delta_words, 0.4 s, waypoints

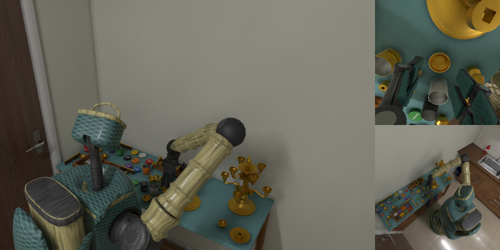R -68 1078 1393, -16 99 5, -34 -1 -94, 55. Camera 1174, 2 46 89, 100 -4 0

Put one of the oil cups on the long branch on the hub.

R left 3 down 76 near 1 tipnear 3 tipright 9
